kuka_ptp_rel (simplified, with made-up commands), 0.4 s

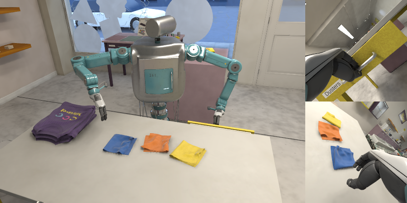R joints 64 83 -61 117 77 -50 12, 472 -350 936, 0 0 -100, 91 41 0, 40, tips 15 19 124, 22 74 125, 4 74 125. L joints 48 73 -122 96 -94 -64 162, 348 370 721, 58 -22 -79, -73 28 -62, 0, tips 15 -41 123, 21 -51 124, 4 -50 124. Torso joints 277. Base. Camera 1570 -64 1618, -88 1 -48, 3 100 -4

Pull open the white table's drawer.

R: PTP_REL {A1 -0.01, A2 -0.06, A3 -0.03, A4 -0.04, A5 -0.04, A6 0.00, A7 0.01}
R: GRIP(40.0)
L: PTP_REL {A1 -2.49, A2 1.12, A3 -0.83, A4 -0.44, A5 -1.83, A6 -3.16, A7 0.81}
